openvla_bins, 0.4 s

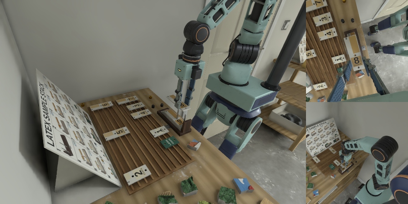R 127 0 734, -7 83 55, 86 -23 46, 41. Base. Camera 533, 7 -83 -55

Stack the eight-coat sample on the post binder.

130 144 133 128 128 128 59 128 128 128
